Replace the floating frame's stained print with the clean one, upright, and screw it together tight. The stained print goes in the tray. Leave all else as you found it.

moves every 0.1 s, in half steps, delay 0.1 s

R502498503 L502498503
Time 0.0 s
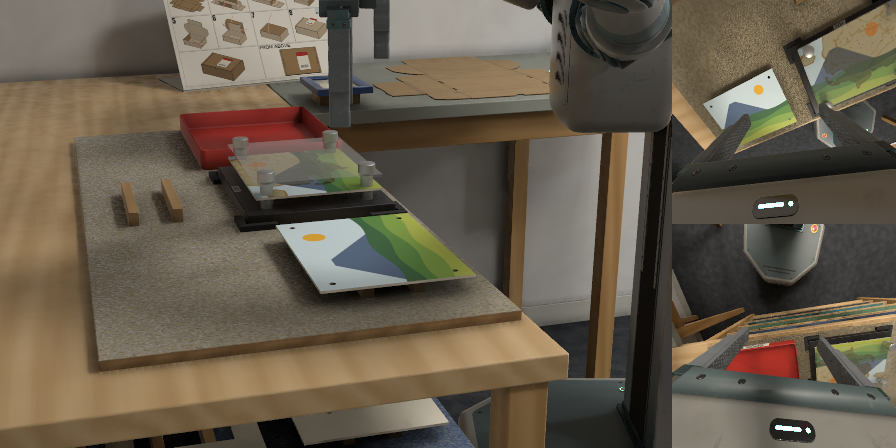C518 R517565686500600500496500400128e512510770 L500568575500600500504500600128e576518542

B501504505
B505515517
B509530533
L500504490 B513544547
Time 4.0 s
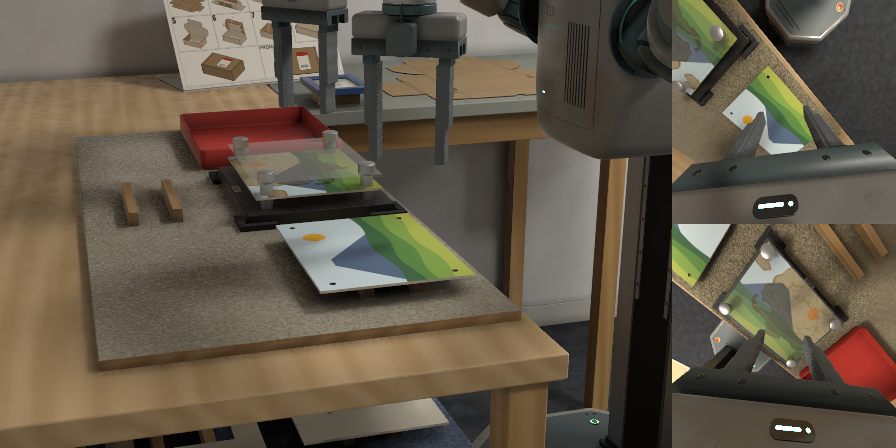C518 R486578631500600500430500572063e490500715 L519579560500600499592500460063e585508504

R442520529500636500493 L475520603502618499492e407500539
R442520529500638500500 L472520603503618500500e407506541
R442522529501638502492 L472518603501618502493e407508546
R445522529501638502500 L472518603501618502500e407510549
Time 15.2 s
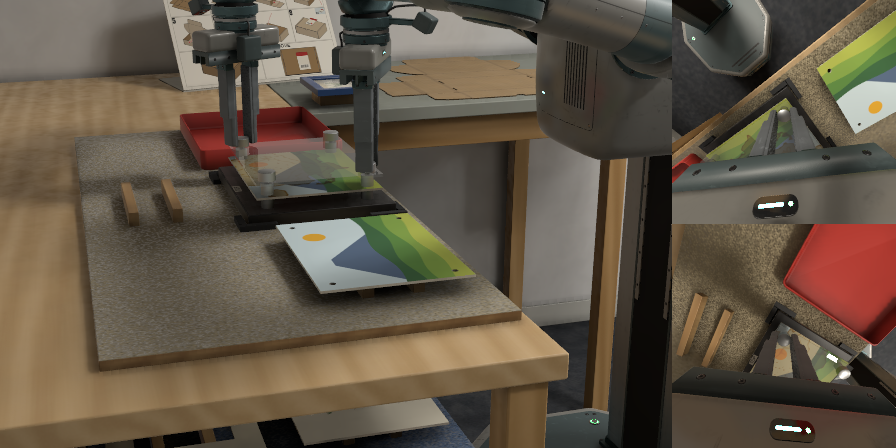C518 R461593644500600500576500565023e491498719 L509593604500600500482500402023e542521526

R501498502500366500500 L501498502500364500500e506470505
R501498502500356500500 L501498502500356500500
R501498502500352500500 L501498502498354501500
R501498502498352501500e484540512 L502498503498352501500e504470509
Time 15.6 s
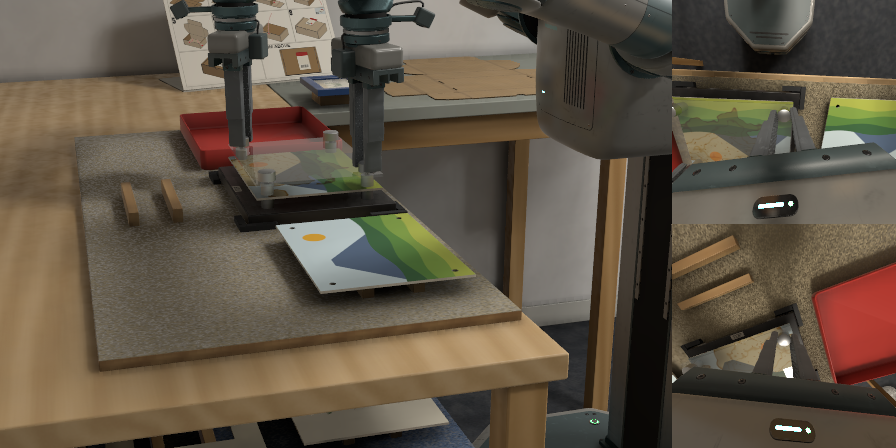C518 R461593644500600500513500599023e489504721 L509593604500600500553500415024e543516527

R501498502498352501500 L502498503498352501500
R501498502499352498500 L502498503500352500500e505468511
R501498502499352498500 L502498503500352500500
R501498502499352498500 L502498503500352500500e506464513
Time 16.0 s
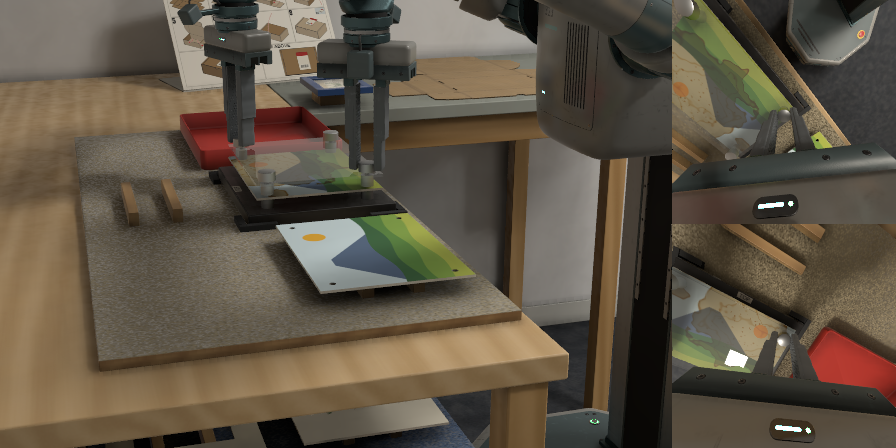C518 R461593644500600501435500576023e487510723 L509593604500600500598500482024e544511528

R503498500497352500500 L501498502500352500500
R503498500497352500500e491530504 L501498502500352500500e506462515
R503498500499352498500 L501498502500352500500
R503498500500352500500 L501498502500352500500e507462520
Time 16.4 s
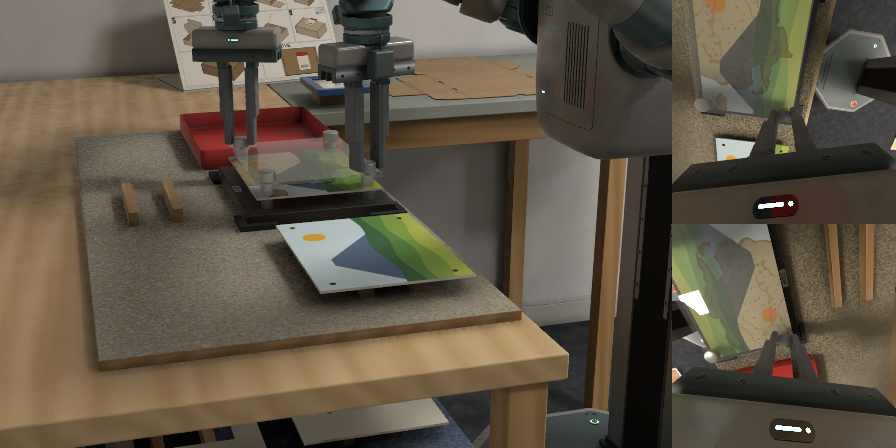C518 R461593644500600500400500503023e485515725 L509593604500600500580500561024e546505530

R501498502500352500500 L501498502500352500500
R501498502500352500500 L501498502500350500500e507460524
R501498502499352498500 L501498502498350501500
R501498502500352500500e493524497 L501498502498352501500
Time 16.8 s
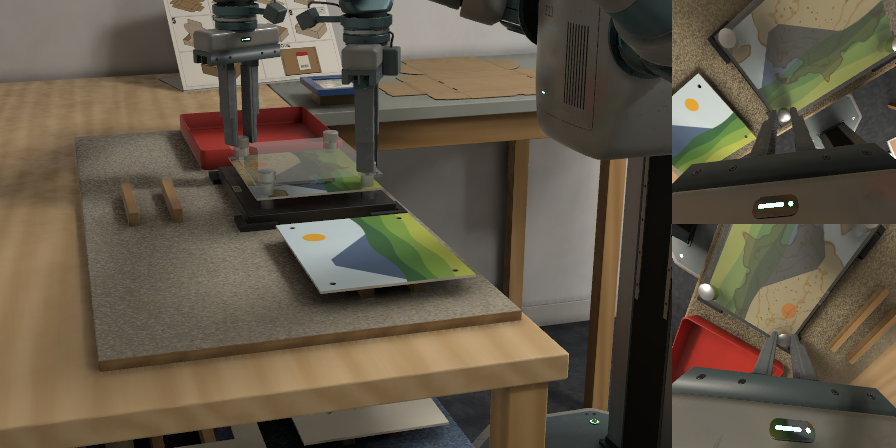C518 R461593644500600500431500428023e484519726 L509593604500600500508500600024e548498533

R501498502500352500500 L501498502498352501500e506456530
R501498502500352500500 L501498502498352501500
R501498502500352500500 L501498502500352500500e508450539
R501498502500350500500 L501498502500352500500
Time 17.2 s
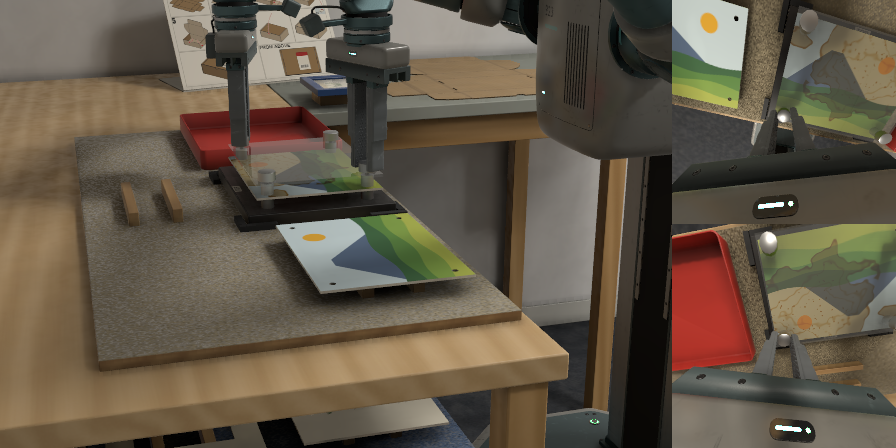C518 R461593644500600500507500400023e483523726 L509593604500600500432500573024e549491538

R501498502500350500500 L501498502500352500500
R501498502500376500500 L501498502498376501500
R501498502500422500500 L501498502498420501500
hold
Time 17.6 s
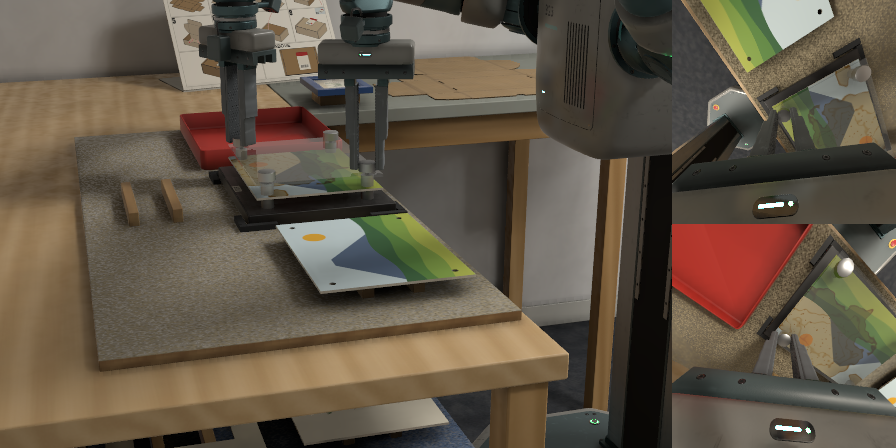C518 R461593644500600500575500434023e482527726 L509593604500600500400500504024e551483544

R501498502500488500500 L501498502500488500500
hold
hold
R501498502500500500510 L501498502500500500510
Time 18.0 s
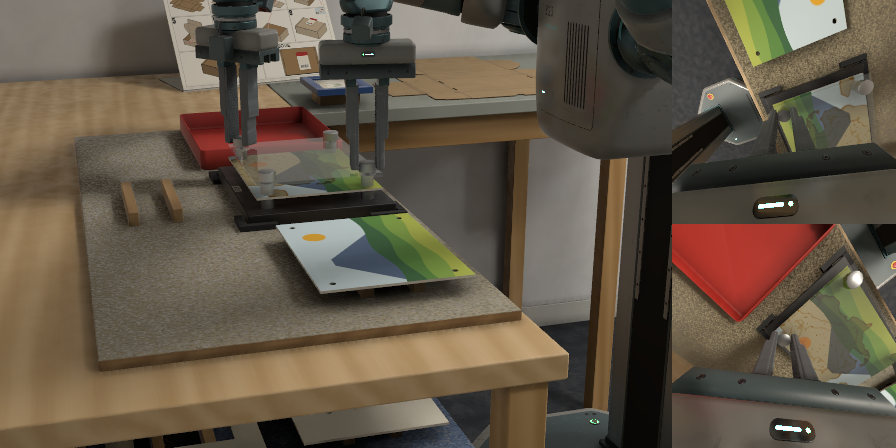C518 R461593644500600500581500441023e482528726 L509593604500600500400500495024e552481546

R501498502500500500508 L501498502500500500508
hold
hold
R504498499500508500500e502494499 L503500500500508500500
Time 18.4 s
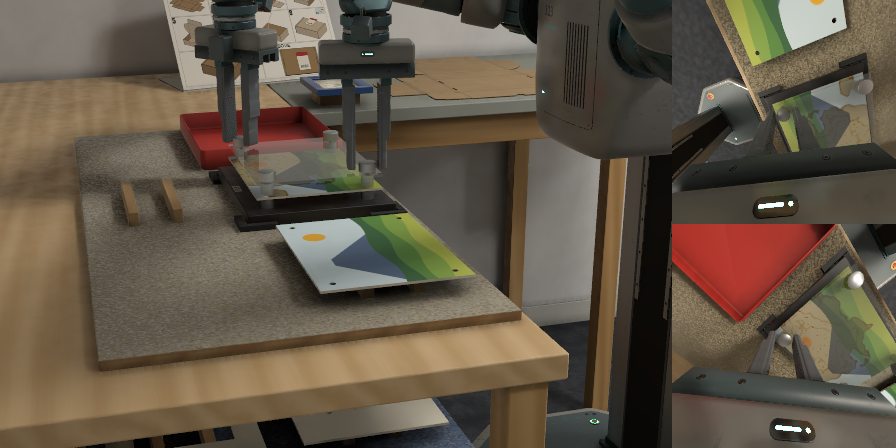C518 R460593644500600500581500442031e482528726 L508593604500600500400500494032e552481546

R504498499500548500500e502488496 L503500500500546500500e494518487
R503498500500592500500 L503500500500592500500
R503498500500626500500 L502498499500626500500e487548460
R501498502500642500500 L502498499500642500500
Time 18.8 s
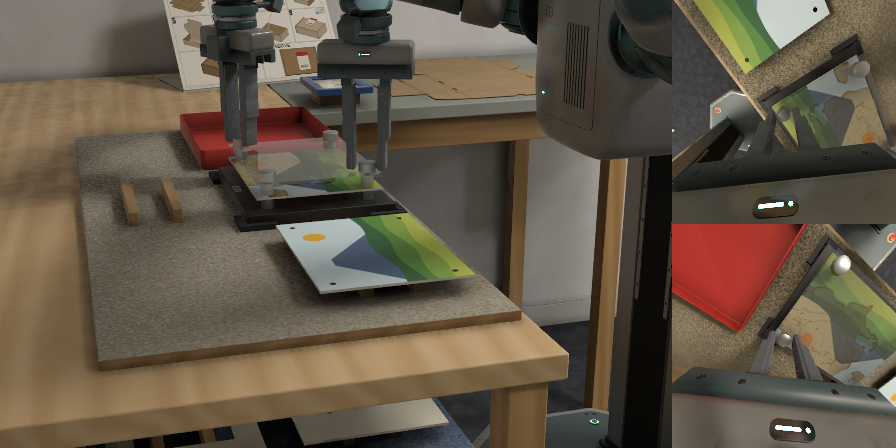C518 R461593644500600500560500420031e482526726 L509593604500600500403500524032e551483544

R502498499500646500500 L502498499500646500500e485554462
R503498500500648500500 L503498500500648500500
R503498500500648500500e505478494 L503498500500648500500e486550470
R503498500500648500500 L503500500500648500500
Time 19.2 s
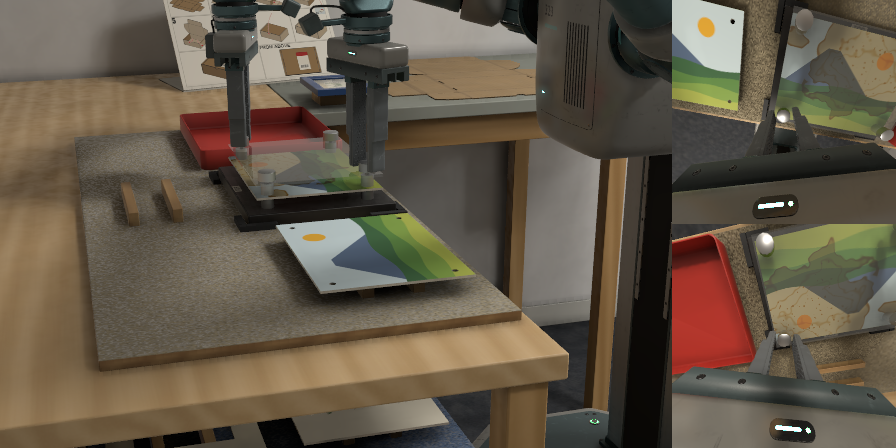C518 R461593644500600500483500402031e483523726 L509593604500600500452500588032e549491537

R501496502500648500500 L501500502500648500500
R503498500500648500500 L501500502500648500500e488546479
R501498502500648500500 L500498500500648500500
R501498502500648500500e507474493 L501498502500648500500
